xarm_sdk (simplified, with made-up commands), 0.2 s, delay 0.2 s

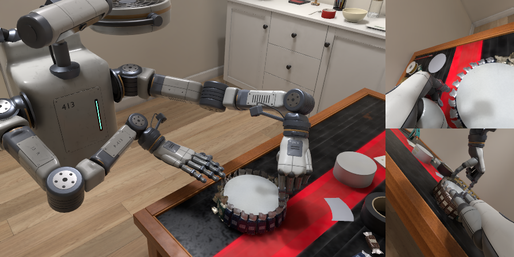R 361 189 775, 33 15 -93, 83 43 36, 30, tips 55 104 75, 27 143 97, 4 154 101, -17 145 97, -40 123 85. L 586 297 837, 0 -1 -100, -63 77 -1, 57, tips 15 4 124, 16 -93 127, 6 -44 74, -10 -40 66, -20 -36 58. Camera 932 -272 1423, -65 53 -54, 63 78 0
right.set_servo_cartesian([360.8, 188.7, 775.5, 158.6, 1.0, 117.0])
right.set_gripper_position(263)
right.move_thumb(55.3, 103.8, 74.8)
right.move_index(26.8, 142.9, 97.0)
right.move_middle(4.3, 154.0, 101.0)
right.move_ring(-17.2, 144.7, 97.3)
right.move_little(-40.0, 122.9, 85.4)
left.set_servo_cartesian([585.6, 296.6, 836.8, -179.6, -0.1, -140.8])
left.set_gripper_position(505)
left.move_thumb(14.9, 3.9, 124.1)
left.move_index(15.5, -92.6, 127.4)
left.move_middle(6.1, -43.7, 74.2)
left.move_ring(-9.6, -40.1, 65.6)
left.move_little(-20.2, -35.9, 57.6)

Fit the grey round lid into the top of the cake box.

right.set_servo_cartesian([354.7, 185.5, 779.9, 158.8, 1.0, 117.1])
right.set_gripper_position(261)
right.move_thumb(55.7, 103.9, 74.3)
right.move_index(26.8, 142.6, 97.4)
right.move_middle(4.3, 154.1, 101.4)
right.move_ring(-17.1, 144.7, 97.3)
right.move_little(-39.6, 122.8, 85.4)
left.set_servo_cartesian([590.4, 298.6, 841.1, -179.6, 0.0, -140.8])
left.set_gripper_position(501)
left.move_thumb(15.2, 3.0, 124.8)
left.move_index(15.5, -92.9, 127.1)
left.move_middle(6.0, -43.8, 74.6)
left.move_ring(-9.7, -40.2, 65.7)
left.move_little(-19.8, -35.8, 57.6)
